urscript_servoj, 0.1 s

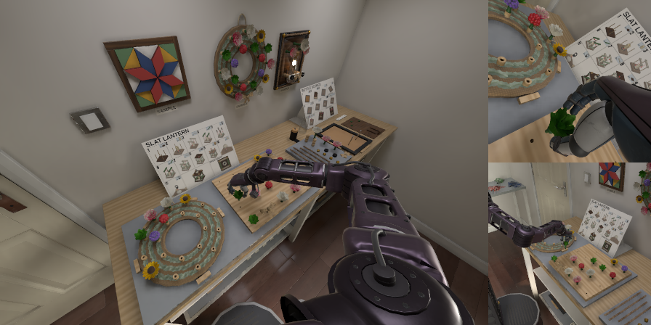R joints 54 58 -76 100 66 -40 3, 497 -193 142, 1 0 -100, 76 64 0, 39, tips 13 13 104, 20 65 105, 5 65 105, -8 34 49, -18 34 44. Torso joints 784. Base. Head -26 44. Camera 124 -39 709, 65 -31 -70, -44 -90 0
servoj([0.9421, 1.0161, -1.3269, 1.7439, 1.1556, -0.6906, 0.0512])
rq_move(133)
set_thumb([0.013, 0.013, 0.104])
set_index([0.020, 0.065, 0.105])
set_middle([0.005, 0.065, 0.105])
set_ring([-0.008, 0.034, 0.049])
set_little([-0.018, 0.034, 0.044])
set_torso([0.784])
set_base([0.000, 0.000, 0.0000])
set_head([-0.4522, 0.7682])

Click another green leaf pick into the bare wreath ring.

servoj([1.0159, 0.9640, -1.3378, 1.7786, 1.1210, -0.7729, 0.1495])
rq_move(180)
set_thumb([0.013, 0.020, 0.104])
set_index([0.019, 0.061, 0.105])
set_middle([0.005, 0.061, 0.104])
set_ring([-0.008, 0.035, 0.049])
set_torso([0.785])
set_base([0.000, 0.000, -0.0005])
set_head([-0.4511, 0.7681])
